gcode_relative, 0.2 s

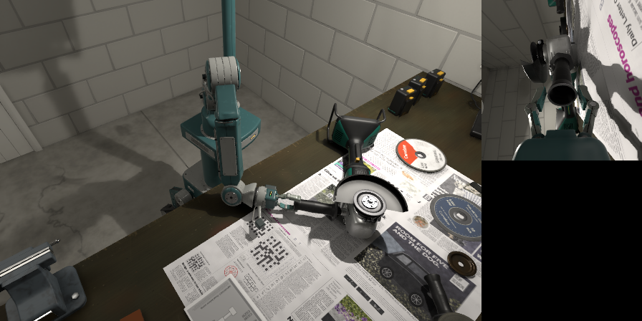R 559 -171 51, 86 52 0, -5 7 -100, 48. Base. Camera 803 -683 816, -47 50 -73, 72 69 1

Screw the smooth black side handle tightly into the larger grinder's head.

G91 G1 X-0.1 Y-0.4 Z0.2 A-14.3 B-8.2 C1.0 S56.1
